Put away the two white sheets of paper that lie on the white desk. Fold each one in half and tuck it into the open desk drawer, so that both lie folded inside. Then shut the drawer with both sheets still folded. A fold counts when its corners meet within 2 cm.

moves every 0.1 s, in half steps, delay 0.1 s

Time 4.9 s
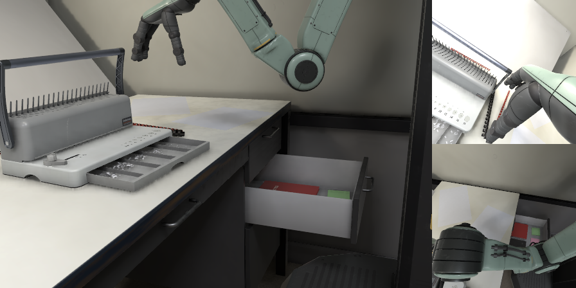C516 R461521533490599497413493549115t519487648i527625649m505626650r484626645e551532527

hold
R500494500
R500480500e500482500
R500464500e500464500
R500454500e498456501
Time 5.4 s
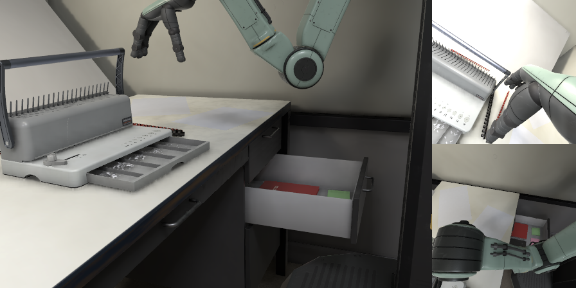C516 R460517533490599497413493549115t519487648i527625649m505626650r484626645e550527527

R502452499e494456500
R500456500e497458499
R500466500e504462501
R500480500e511470501
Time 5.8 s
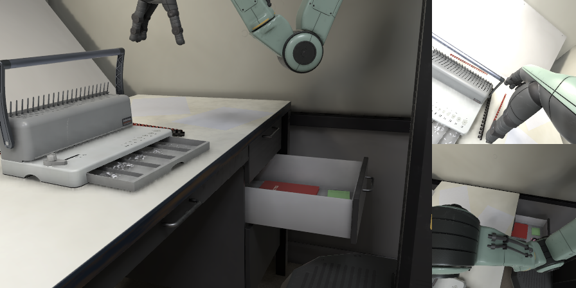C516 R460507533490599497413493549115t519487648i527625649m505626650r484626645e550518527

hold
hold
hold
hold
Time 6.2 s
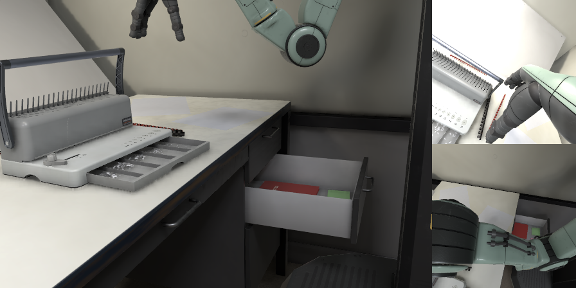C516 R461507533490599497413493549115t519487648i527625649m505626650r484626645e551516527

hold
R505506515503494501500
R509516533505486503500
R516524548506478504500
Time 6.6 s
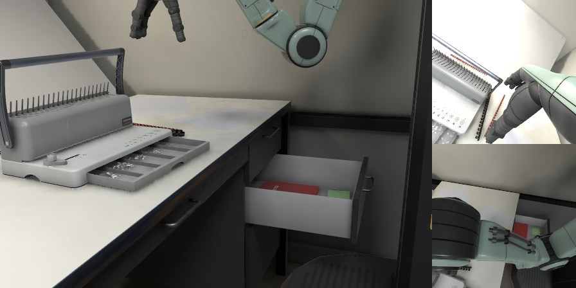C516 R461508536490599499411491544115t519487648i527625649m505626650r484626645e554518529

R521530556506474506500
R528532558507472508500
R532532553506468511500
R536534547506468511500
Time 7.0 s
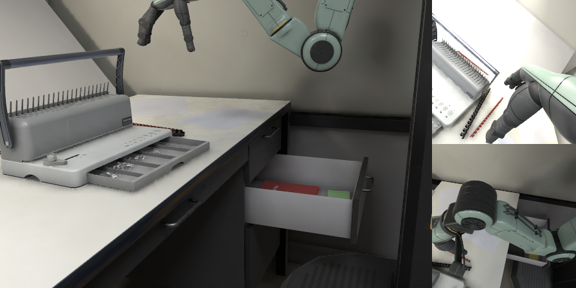C516 R467515548484599500404484522115t519487648i527625649m505626650r484626645e568521533

R540536544505468509500
R542542543502468508500
R540546546504468505500
R540552550505466503500
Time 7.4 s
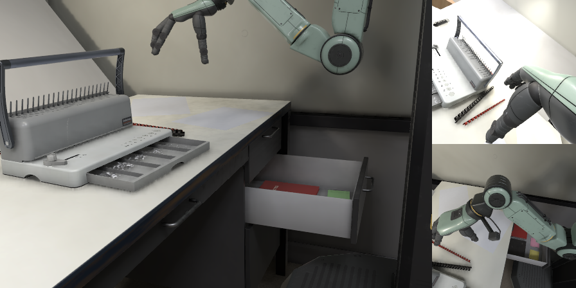C516 R475524558478598499403478496115t519487648i527625649m505626650r484626645e581523533

R540556556506466500500
R541558560508468499500
R542558564510468497500
R543556566509468495500
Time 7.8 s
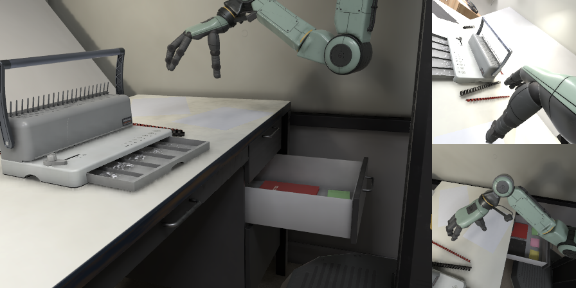C516 R485537571478598498407478470115t519487648i527625649m505626650r484626645e582523534

R543554566511468494500
R545550565511466494500
R546544563508466493500
R547540560507466496500
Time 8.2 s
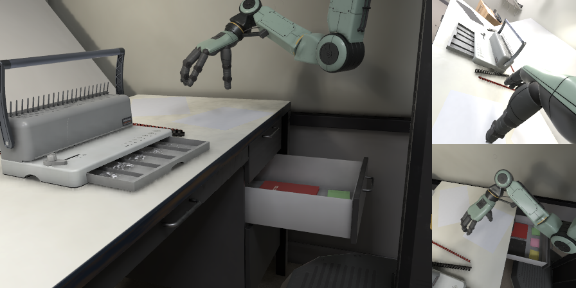C516 R495548586481598499418483446115t519487648i527625649m505626650r484626645e578522542

R548536558507466496500
R543528549506470494500
R535522537506472494500
R522514522506478494500
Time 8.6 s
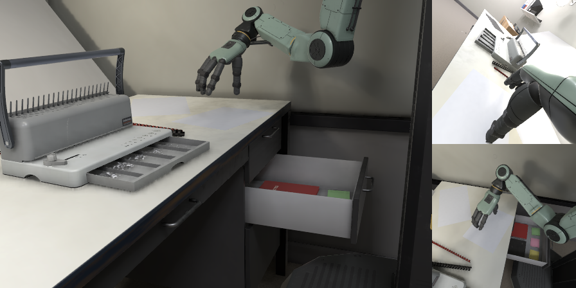C516 R505555597483598499433487427115t519487648i527625649m505626650r484626645e575520551

R508508510506486494500
R501502502505492496500
hold
hold
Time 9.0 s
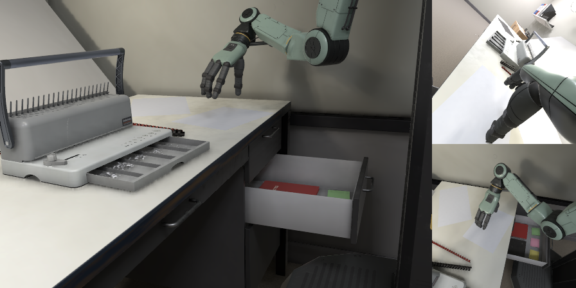C516 R506556598485599501438491422115t519487648i527625649m505626650r484626645e573519553

hold
R494524494499500492500
R488548489498500486500
R487556487497500484500
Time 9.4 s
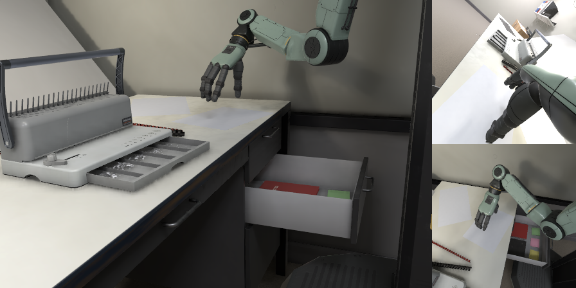C516 R505561597490600500438494422115t519487648i527625649m505626650r484626645e572519553

R488554489499500484500
R493542492499500490500
R497526497501500496500t500502501i500498501m500498500r500498500
R500518500t500505501i500495501m500495500r500495500
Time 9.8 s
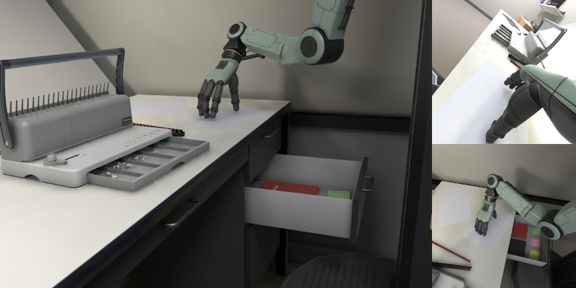C516 R504571595499600499438499422115t519488648i527625649m505625650r484626645e570519554

R500516500t500508501i500492501m500492500r500492500
R500512500t500510500i500491500m500489500r500490500
Rt500513501i500490500m500486501r500489500
Rt500514501i500489500m500486501r500489500
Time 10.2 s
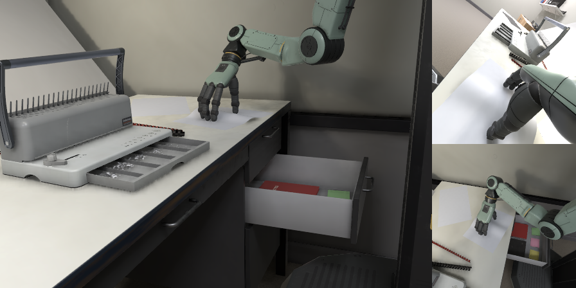C516 R503572595498600499438498422102t519495648i527614650m505618649r484614645e570519554

Rt500515501i500489500m500486501r500489500
Rt500515501i500489500m500487501r500489500
R501510497t500515501i500489500m500487501r500489500
R501508497t501513500i500488500m500488500r500489500
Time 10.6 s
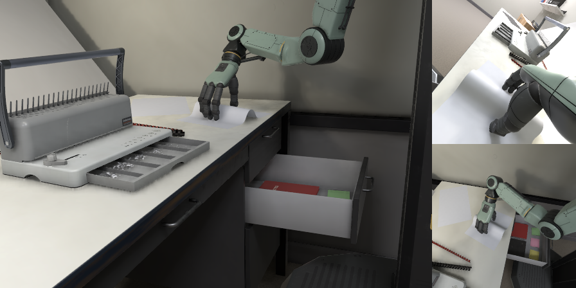C516 R503571595499600500438499422078t518505649i527601650m505604650r484600645e570519554

R501508497t501511500i500488500m500488500r500489500
Rt501510500i500495500m500489500r500495500
R502508499t501511500i500495500m500495500r500496500
Rt501500500i500499500m500501500
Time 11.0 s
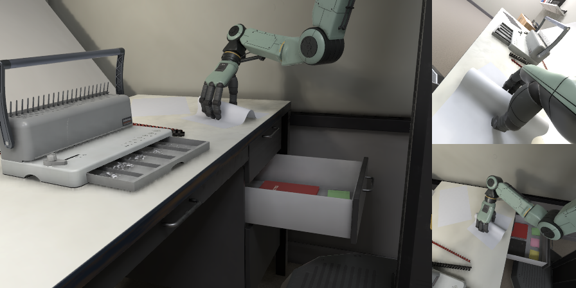C516 R504571595499600500438499422060t519513649i527594650m505591650r484591645e570519554

Rt501505500i500496500m500499500r500496500
R499508498498500501500t501508499i500493499m500497499r500496500
hold
Ri500494499r500497500
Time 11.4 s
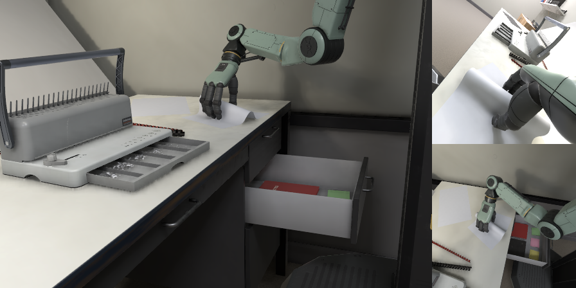C516 R504571595499600500438499422053t519517648i527589650m505589649r484587645e570519554

Rt501508500i500496500m500497500r500497500
Rr500497500
Rt501507500i500497500m500497500
Rt501508500i500496500m500497501r500497500
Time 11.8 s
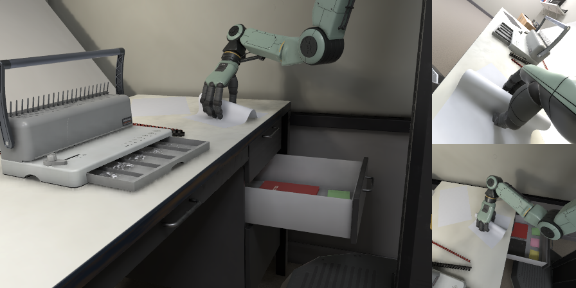C516 R504571595499600500438499422047t519520648i527585650m505587649r484583645e570519554

hold
Rt500506500m500498500r500497500
Ri500498500m500498500r500497500
R499506498t500506500i500498500m500497500r500497500
R499496498t501508499i500497500m500497500
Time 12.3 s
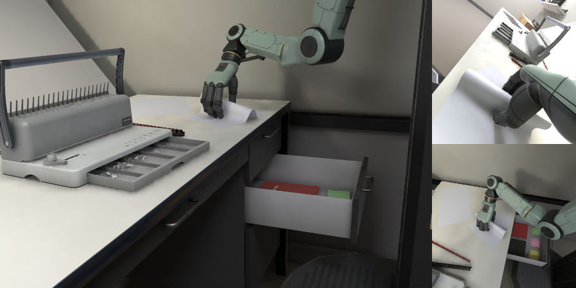C516 R504571595500600500438500422042t519522649i527582650m505584650r484580645e570519554

R499484498t501509499i500496500m500497500r500498500
R500474500t500507499i500495499m500496499r500497500
R502468499t500505499r500497500
R504468499499500504500t500504500i500497500m500497500r500497500
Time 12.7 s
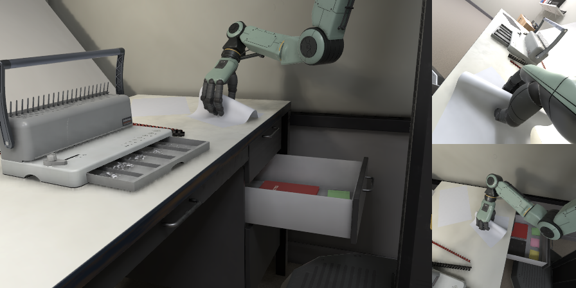C516 R504567595499600499438499422028t520531648i527577649m505579649r484576645e570519554

R506466498501502508500t500503500i500498500m500498500r500497500
R511454496501502516500i500498500m500498500
R517442494502502525500t500503500i500497500m500497500r500497500
R521436493502504531500i500497500m500497500
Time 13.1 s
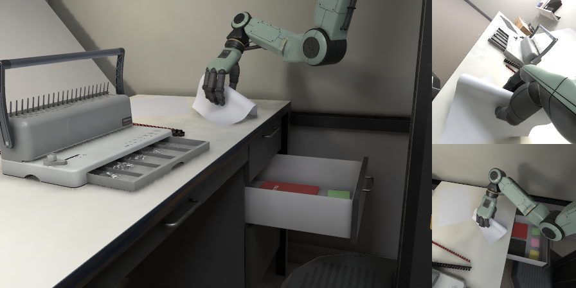C516 R505558594489599500437493423022t520534648i527575649m505577649r484573645e574520550

R521436493502504533500t500503500i500497500m500497500r500497500
R519438494502502531500t500503500i500497500m500497500r500497500
R516444492500502527500t500503500i500497500m500497500r500497500
R515456493501502521500t500503499i500497499m500497500r500497500
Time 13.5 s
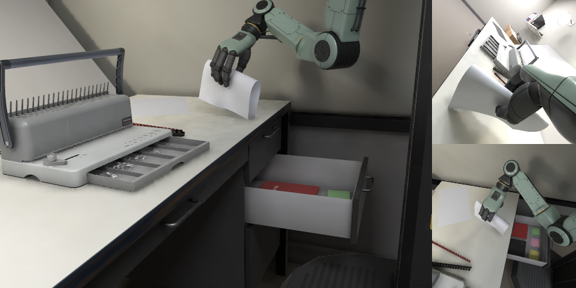C516 R508543593466594503438480424015t520537648i527571649m505573649r484570645e580522545

R510470497501502515500t500503499i500497499m500497500r500497500
R504486499501500508500t500503500i500497500
Rt500502500i500498500
Rt500502500i500498500m500499500r500499500
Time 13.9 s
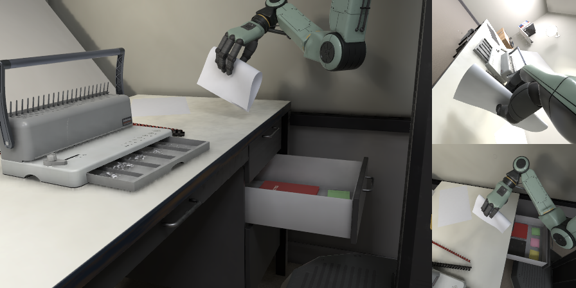C516 R510537592457590504440474424009t521541647i527568649m505570649r484567645e582522543

Rm500498500r500498500
Rt499499500m500499500
Rt499498501i500500501r500498500
hold
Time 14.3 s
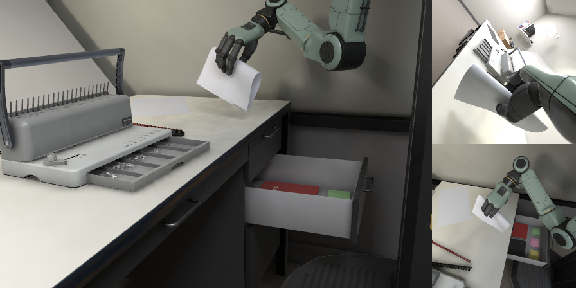C516 R510538592457590504440474424007t520541647i527567649m505568649r484565646e582522543

Rr500499500
Rm500499500r500498500
hold
hold
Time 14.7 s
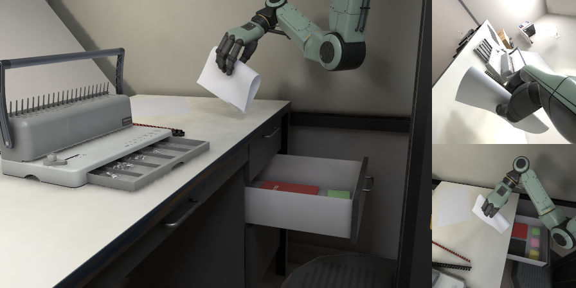C516 R510538592457590504440474424009t520539648i527567650m505568649r484563646e582522543

hold
hold
R514502504496506501500
R532506506492514502500
R547508510489520504500t500499500
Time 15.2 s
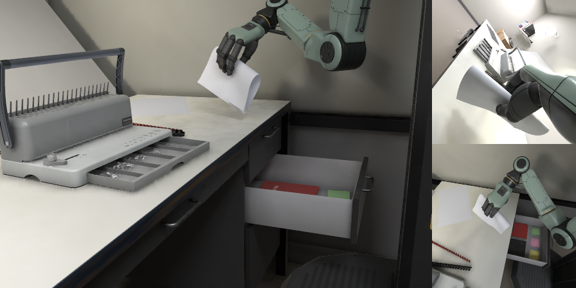C516 R512538593456590503438472427009t520539648i527567650m505567649r484562646e583522541

R559510512485524505500
R568512516485528505500
R573512516485532505500
R575508516485534507500
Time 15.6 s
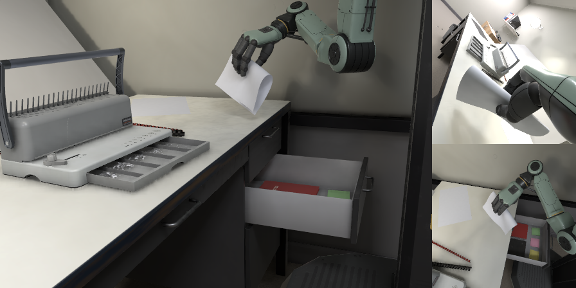C516 R525540596453588502426462444010t520538648i527567650m505567649r484562646e587523534

R576506513487534506500
R576508513489534506500
R578508512491534505500
R580508512492534507500
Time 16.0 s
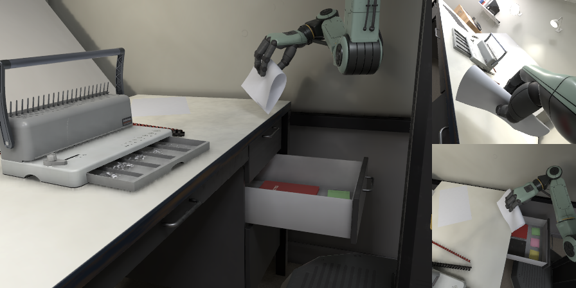C516 R542541599449585507418453469010t520538648i527567650m505567649r484562646e587523525

R582512511494536506500
R583518509493536504500
R586526506493534504500
R585540504492532502500
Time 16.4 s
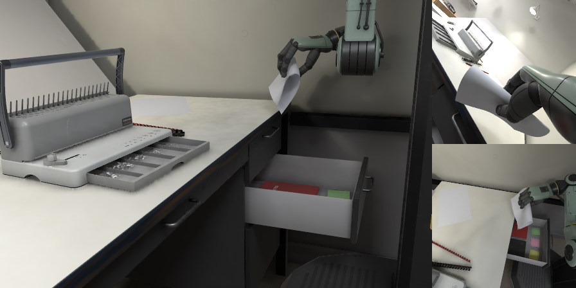C516 R561544601446583516416446495010t520538648i527567650m505567649r484562646e583523520

R580556501490530503500
R563578498489522504500
R541594497489514504500
R516604499489506506500
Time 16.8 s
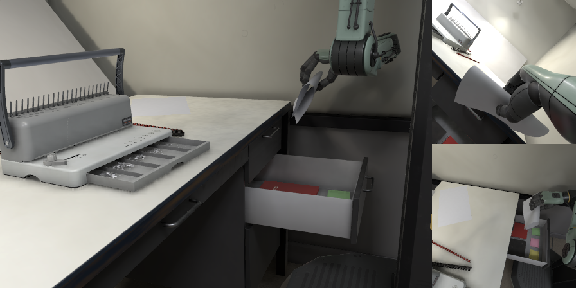C516 R576558602446581521420442515010t520538648i527567650m505567649r484562646e582523522

R498606501491502505500
R486604502493500504500
R482598502495500504500
R484582503
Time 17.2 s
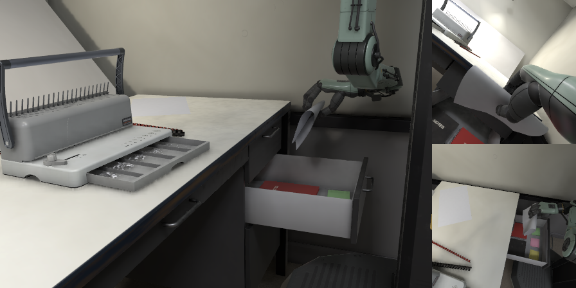C516 R575582602441579517424438520010t520538648i527567650m505567649r484562646e587523528

R486566502499500498500
R488550502
R492534502500502500500
R496518501
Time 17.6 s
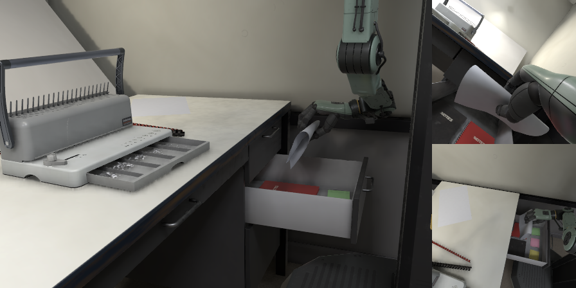C516 R572595602440579516424438520010t520538648i527567650m505567649r484562646e590523533

hold
hold
R500498500499500498500
R500504500
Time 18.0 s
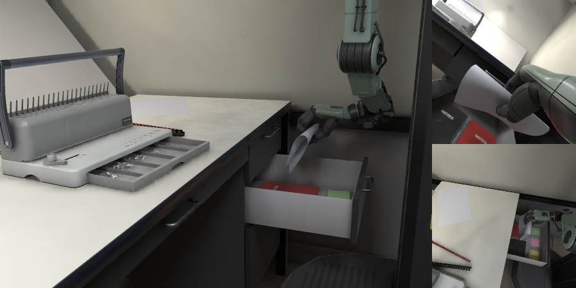C516 R572597603440579517424438521010t520538648i527567650m505567649r484562646e590523533

R500518500e500518500
R500534500e500536500
R500544500e501542502
R500548500e504540505
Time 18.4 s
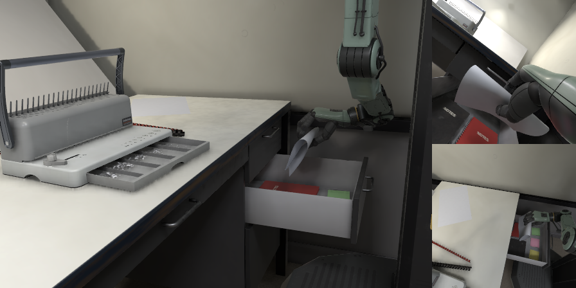C516 R572602602441579516424439521010t520538648i527567650m505567649r484562646e590529533

R500546500e503540503
R500536500e499540498
R500522500e495538491
hold
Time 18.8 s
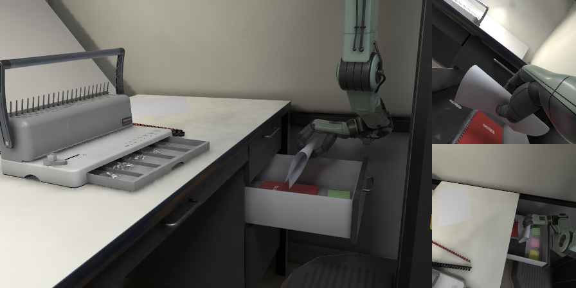C516 R572611603441579516424438521010t520538648i527567650m505567649r484562646e590538533

hold
hold
hold
hold
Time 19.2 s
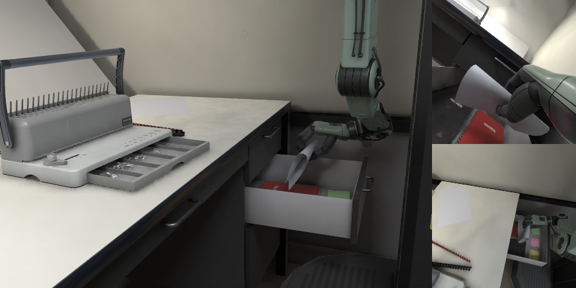C516 R572612603441579516424439521010t520538648i527567650m505567649r484562646e590538532

R494520500499500498500
R486542502499500496500
R482554504499500496500
R483558506498500494500
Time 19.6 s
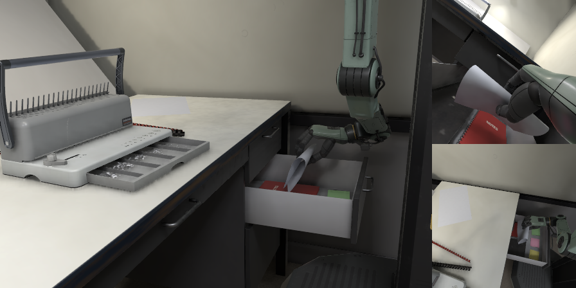C516 R570618603442580516423440521010t520538648i527567650m505567649r484562646e592538536

R485558505498500488500
R487552504497500484500
R489546504495500478500
R492540502494500475500
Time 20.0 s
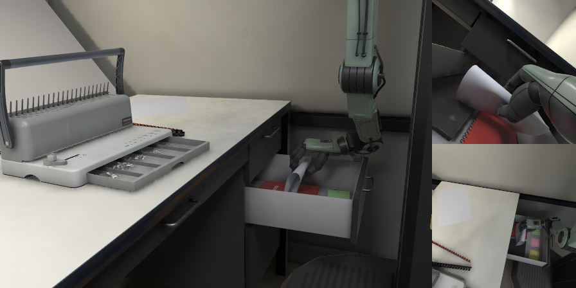C516 R566631604449585513418448523010t520538648i527567650m505567649r484562646e593538540

R494538502493500471500
R494536502492500469500
R496530501493502471500
R498522501494502475500
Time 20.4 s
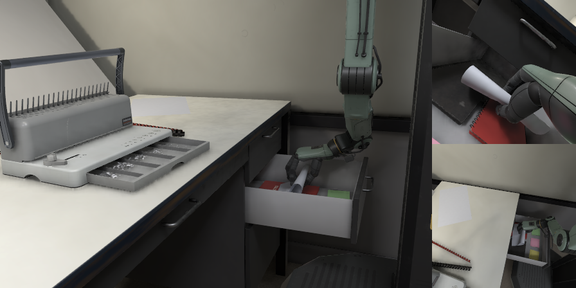C516 R566640604470595507408469525010t520538648i527567650m505567649r484562646e590538536

R499518503496500474500
R498518501495500472500
R497516499493500473500
R498512501494500475500
